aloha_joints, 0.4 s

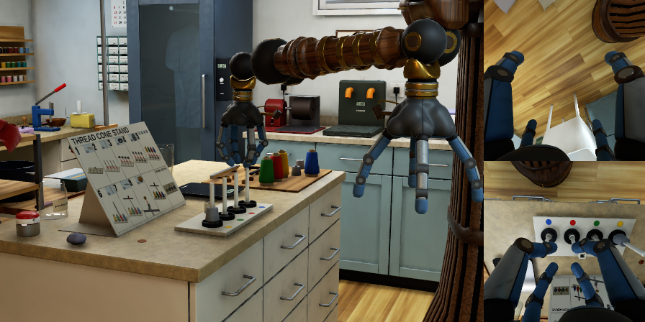R joints 18 77 -87 101 77 -95 48, 615 72 1030, 1 1 -100, 83 56 1, 47, tips 0 -33 179, 33 0 179, 0 33 179, -33 0 179. L joints 27 84 86 119 -87 -97 -56, 150 747 1098, 0 0 -100, 0 -100 0, 195, tips 0 110 179, 110 0 179, 0 -110 179, -110 0 179. Torso joints 404. Base. Camera 248 2052 1376, 18 -97 -17, -98 -18 0
[0.467, 1.469, 1.499, 2.080, -1.514, -1.685, -0.969, 1.00, 0.000, 0.110, 0.179, 0.110, 0.000, 0.179, 0.000, -0.110, 0.179, -0.110, 0.000, 0.179, 0.310, 1.351, -1.518, 1.758, 1.350, -1.650, 0.838, 0.24, 0.000, -0.033, 0.179, 0.033, 0.000, 0.179, 0.000, 0.033, 0.179, -0.033, 0.000, 0.179, 0.404, 0.000, 0.000, 0.000]

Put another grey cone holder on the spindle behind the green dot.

[0.467, 1.468, 1.500, 2.079, -1.513, -1.684, -0.968, 1.00, 0.000, 0.110, 0.179, 0.110, 0.000, 0.179, 0.000, -0.110, 0.179, -0.110, 0.000, 0.179, 0.592, 1.337, -1.559, 1.994, 1.358, -1.671, 0.782, 0.24, 0.000, -0.033, 0.179, 0.033, 0.000, 0.179, 0.000, 0.034, 0.179, -0.034, 0.000, 0.179, 0.404, 0.000, 0.000, 0.000]
